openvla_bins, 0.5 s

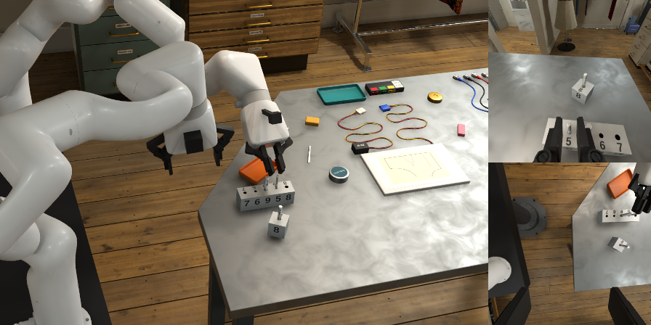R -102 -1 1430, 2 68 73, 97 -18 14, 89. L 71 3 1689, 27 93 -26, -94 19 -30, 18. Camera 1182, 5 -76 -64

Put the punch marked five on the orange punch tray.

128 128 128 128 128 128 255 127 142 140 128 128 128 51
